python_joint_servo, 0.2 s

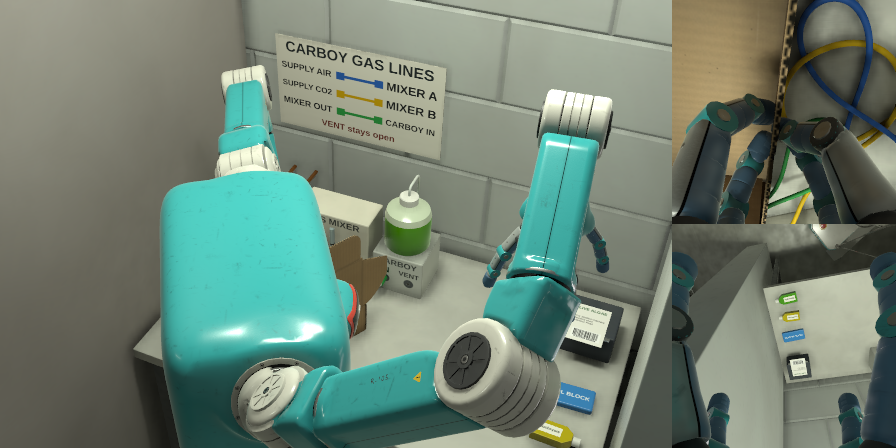R joints 127 63 -75 86 131 -116 -28, 362 -212 708, 0 0 -100, 0 100 0, 126, tips 0 -73 123, 72 0 123, 0 72 123, -72 0 123. L joints 13 93 -95 121 18 -28 68, 77 480 57, -1 -1 -100, -98 18 0, 3, tips 0 -2 120, 14 0 123, 0 -18 124, -9 0 121. Torso joints 629. Base. Camera -12 -948 1426, 12 77 -63, 99 -16 -2
right.servo_j([2.216, 1.092, -1.309, 1.506, 2.281, -2.017, -0.495])
right.gripper.move(0.126)
right.move_thumb(0.000, -0.073, 0.123)
right.move_index(0.072, 0.000, 0.123)
right.move_middle(0.000, 0.072, 0.123)
right.move_ring(-0.072, 0.000, 0.123)
left.servo_j([0.235, 1.617, -1.653, 2.112, 0.312, -0.496, 1.184])
left.gripper.move(0.003)
left.move_thumb(0.000, -0.002, 0.120)
left.move_index(0.014, 0.000, 0.123)
left.move_middle(0.000, -0.018, 0.124)
left.move_ring(-0.009, 0.000, 0.121)
torso.move(0.629)
base.move(0.000, 0.000, 0.000)

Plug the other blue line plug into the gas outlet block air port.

right.servo_j([2.218, 1.089, -1.309, 1.505, 2.281, -2.017, -0.494])
left.servo_j([0.212, 1.614, -1.641, 2.092, 0.307, -0.495, 1.226])
left.gripper.move(0.000)
left.move_thumb(0.000, -0.022, 0.102)
left.move_index(0.002, 0.000, 0.117)
left.move_middle(0.000, -0.001, 0.115)
left.move_ring(0.003, 0.000, 0.114)
